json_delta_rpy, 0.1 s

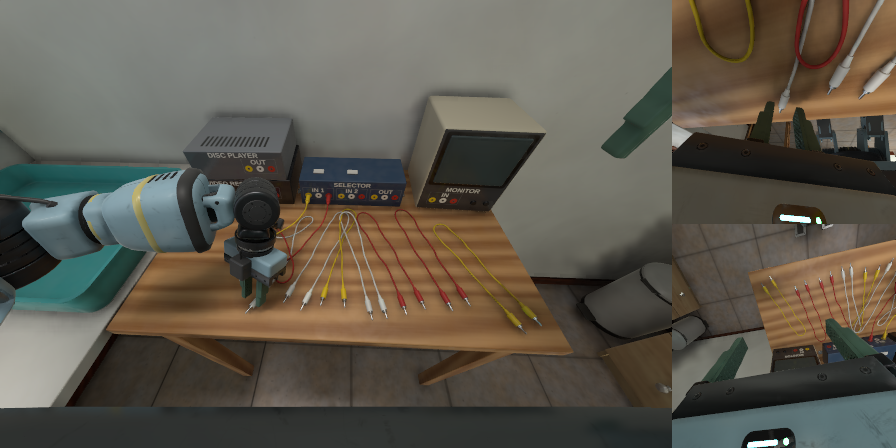R 401 -334 372, 0 0 -100, 0 100 0, 110. L 396 170 35, -35 19 -91, -49 -87 0, 28. Base. Head 0 49. Camera 202 0 480, 66 0 -75, 0 -100 0

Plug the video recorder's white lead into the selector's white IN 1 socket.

{"left": {"position": {"x": 0.0, "y": 0.4, "z": -5.7}, "rotation": {"roll": 0.0, "pitch": 0.0, "yaw": -0.2}}}
